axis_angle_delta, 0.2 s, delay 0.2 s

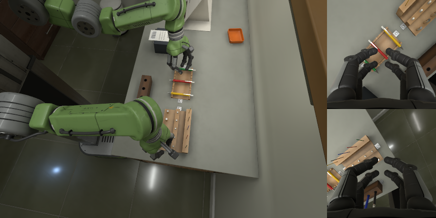R 520 -218 162, 11 -8 -99, -62 -79 0, 12, tips 18 -15 146, 18 14 147, -18 14 147, -18 -14 147. L 590 142 129, 19 -25 -95, -78 -62 1, 18, tips 19 17 146, 18 -17 146, -18 -17 147, -18 17 146. Base. Camera 561 -295 716, -7 37 -93, 100 6 -5

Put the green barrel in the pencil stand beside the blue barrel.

right position: 0.0 0.0 0.0; gripper: 1.3; thumb: 0.0 0.0 0.0; index: 0.0 0.0 0.0; middle: 0.0 0.0 0.0; ring: 0.0 0.0 0.0
left position: 1.9 4.0 -2.6; rotation: 0.38 0.42 0.83 26.8; gripper: 1.7; index: 0.0 0.1 0.0; middle: 0.0 0.1 0.0; ring: 0.0 0.0 0.0
base: 0.0 0.0 0.0
